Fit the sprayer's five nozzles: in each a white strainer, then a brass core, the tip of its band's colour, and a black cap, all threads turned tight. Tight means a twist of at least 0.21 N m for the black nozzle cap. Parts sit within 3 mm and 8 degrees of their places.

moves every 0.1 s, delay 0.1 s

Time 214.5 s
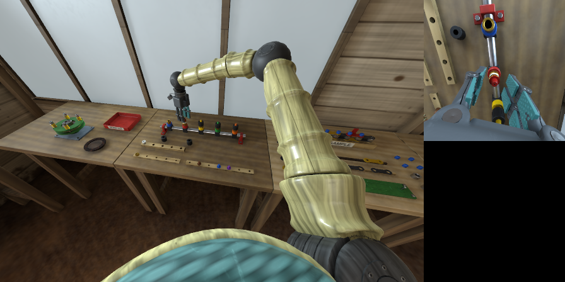C544 R458634447500600500554500584044e549536378 E478543

R502478494500493500500
R504478487500487500500
R507486476500484500500
R510497469500483500500
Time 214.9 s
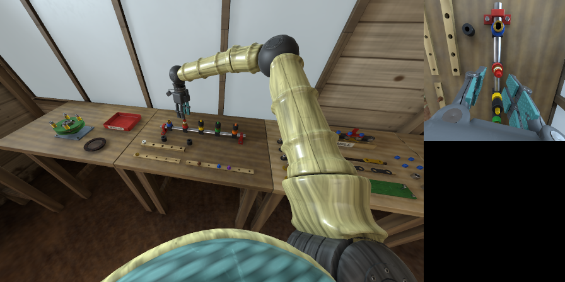C544 R460626443500600500543500591044e553531377 E478543

R511511467500483500500
R510521469499484500500e517498498
R509528473499484499500e512505501
R507531477500484500500e511510503
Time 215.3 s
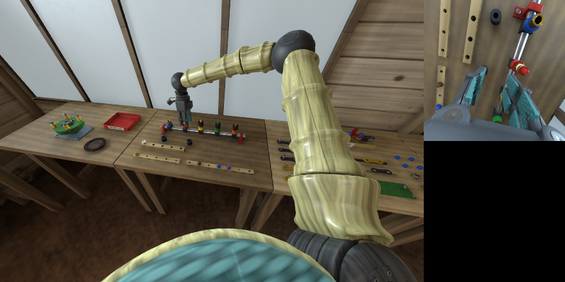C544 R464632429500600500518500598044e562528375 E478543

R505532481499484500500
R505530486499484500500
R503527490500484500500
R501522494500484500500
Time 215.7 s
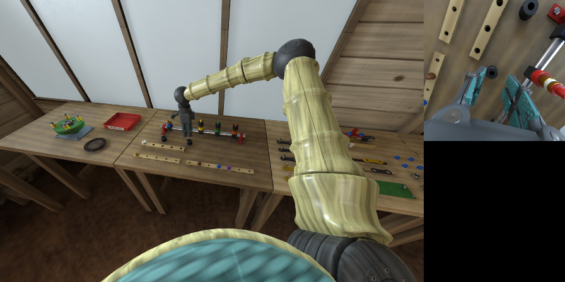C544 R467646422500600500494500600044e565534377 E478543

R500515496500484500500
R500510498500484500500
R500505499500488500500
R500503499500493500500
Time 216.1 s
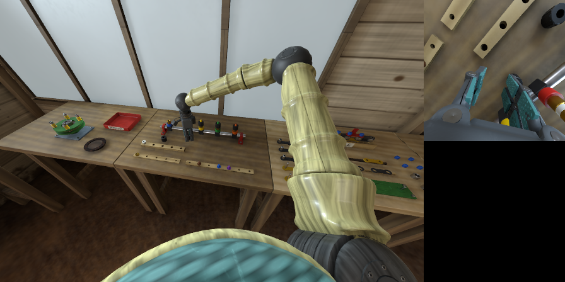C544 R467652421500600500470500595044e566539378 E478543

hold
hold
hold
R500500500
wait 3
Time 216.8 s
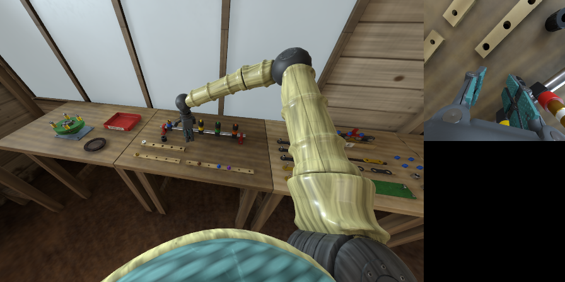C544 R467652421500600500466500594044e566539379 E478543

R500496500500493500500
R499492501500485500500
R499489502500482500500
R499487503500482500500
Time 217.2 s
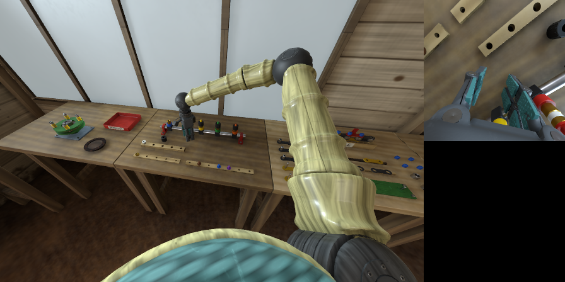C544 R467650421500600500453500588044e567540379 E478543

R498483504500483500500
R498481505500483500500
R497478507500482500500
R497477510500482500500
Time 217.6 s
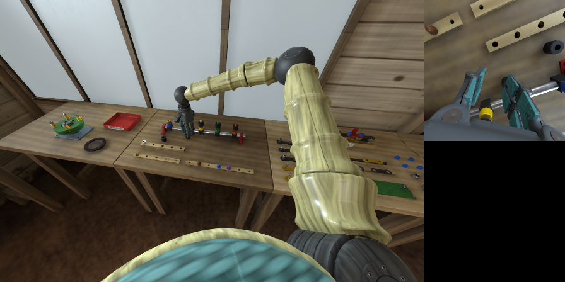C544 R466643423500600500431500573044e568539378 E478543

R496482514500483500500
R494490516501483500500
R495506514501483500500
R497519509500482500500
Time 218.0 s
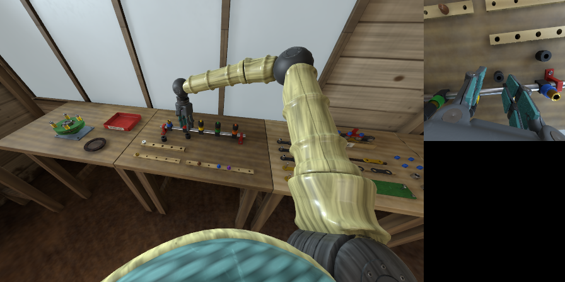C544 R464637429500600500415500552044e567539378 E478543

R498523505500482500500
R499521503501483500500
R499518501501483500500
R499515500500483500500
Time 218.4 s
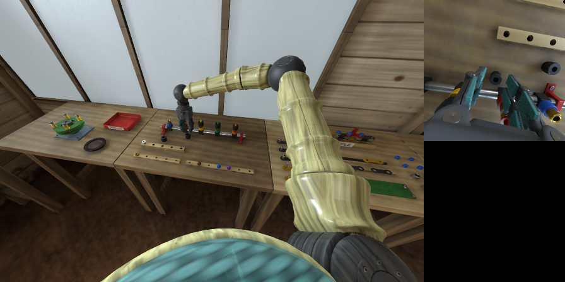C544 R464646431500600500404500527044e565546380 E478543

R499512500500483500500
R500509501500483500500
R500505500500482500500
R500503500501483500500
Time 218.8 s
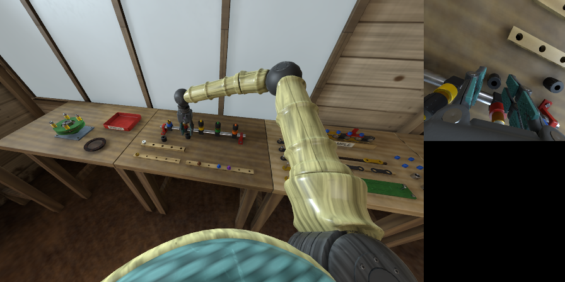C544 R464651432500600500400500501044e565550381 E478543

R500502500501488500500
R500501499500493500500
hold
R499500500
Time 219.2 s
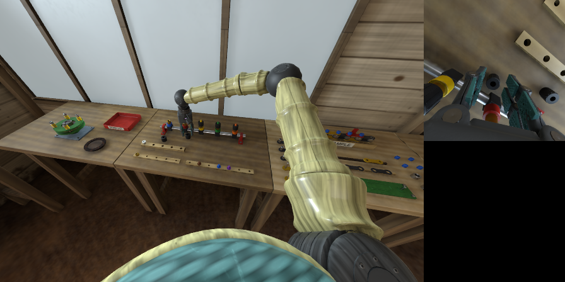C544 R464652432500600500401500485044e565551382 E478543

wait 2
R500500499
hold
R500500500
hold
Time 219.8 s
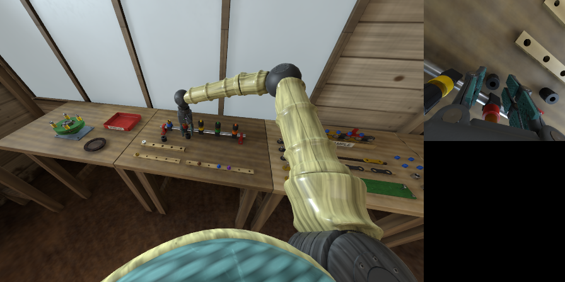C544 R464652432500600500401500485044e565552382 E478543

hold
R500502499
R500506499
R500510500
R500513500
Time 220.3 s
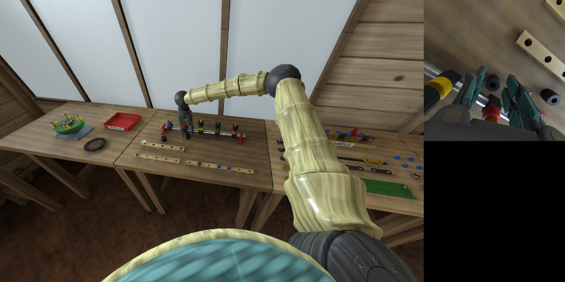C544 R464654432500600500401500485044e565552382 E478543

R500514500
R499512500
R499508500
R499504500
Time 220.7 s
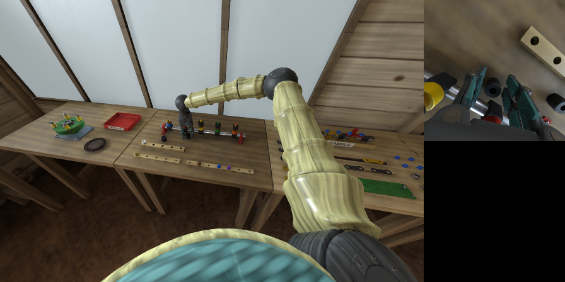C544 R464660432500600500401500485044e564555382 E478543

hold
R500500499
R500500499500500500483
hold
hold
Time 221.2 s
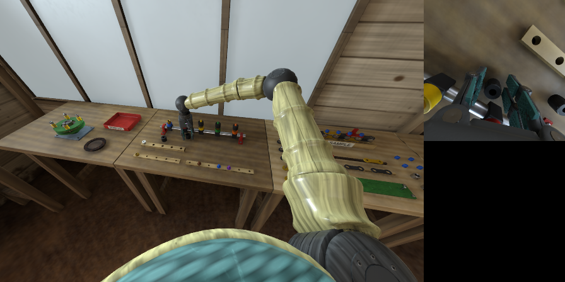C544 R464661432500600500401500485042e564556383 E478543

hold
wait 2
R500495499
R500488499
R500475500
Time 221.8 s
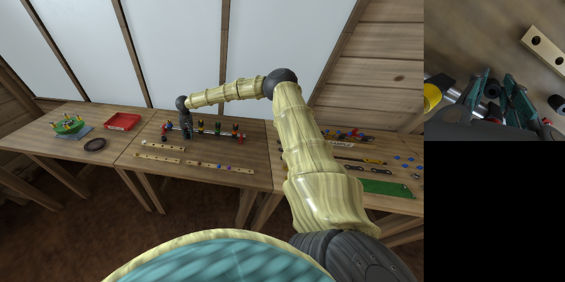C544 R464660432500600500401500485032e564555382 E478543

R500464500500499500500
R500458500500498500500
R500459500500496500500
R500460502500494500500
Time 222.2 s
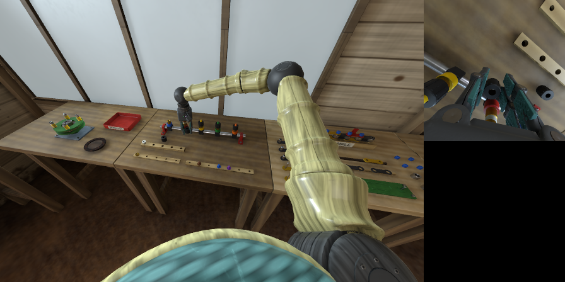C544 R464646432500600500401500484032e566549381 E478543

R498461505500492499500
R496465511499490499500
R493471518500489500500
R492483521500491500500
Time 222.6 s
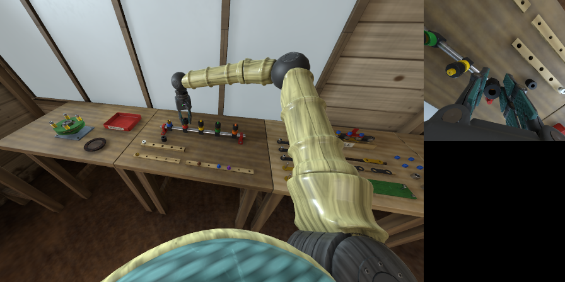C544 R463629435500600500404500472032e566543380 E478543

R493494519500493500500
R495501513501495500500
R497502508
R498502504500499500500
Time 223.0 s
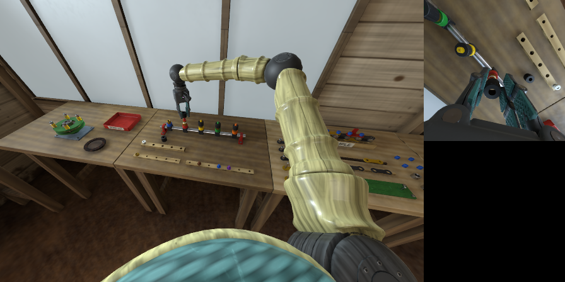C544 R460625442500600500408500461032e561543380 E478543

hold
R499501501
R500500500501500500500
hold
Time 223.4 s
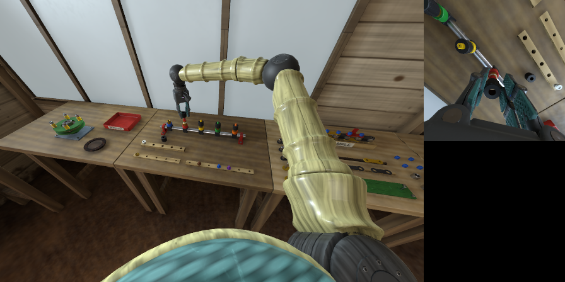C544 R460626444500600499408500460032e560544380 E478543

hold
hold
R499505499
R499511499
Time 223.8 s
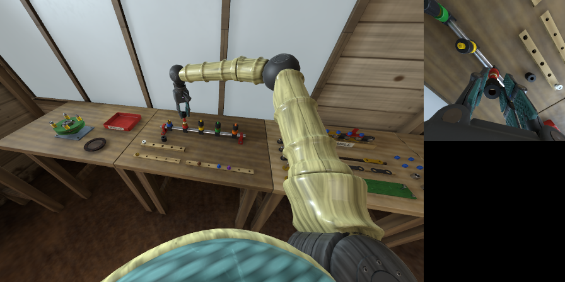C544 R460626444500600500408500460032e560544380 E478543

R499515499
R499515499
R500515499
R500514500
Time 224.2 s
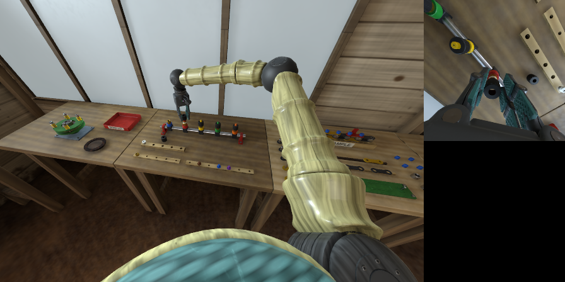C544 R460632443500600500408500460032e560547381 E478543

R500512500
R500509500
R500506500
R499503499
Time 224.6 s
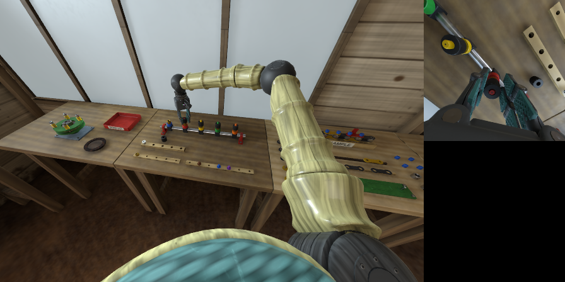C544 R460637443500600500408500460032e559549382 E478543

hold
hold
R500500500500500500516
R500499500
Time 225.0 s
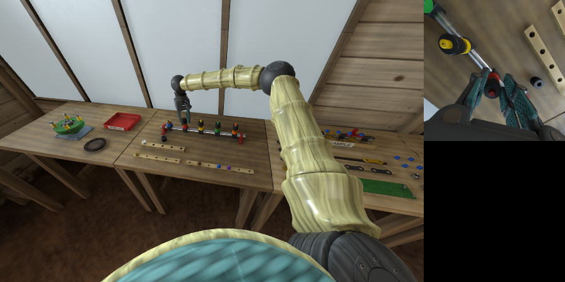C544 R459638444500600500408500460032e559550382 E478543

hold
R500499500500500500495
R499500502
R497501506
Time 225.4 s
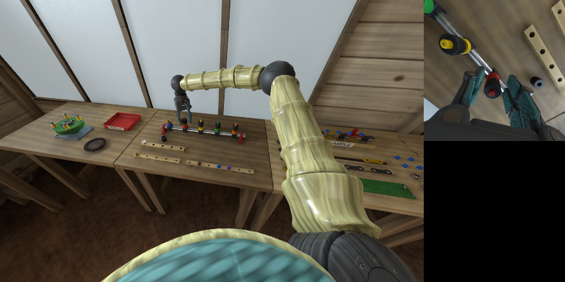C544 R460638444500600500408500460043e559550382 E478543

R496501508
R497501507
hold
R499500501
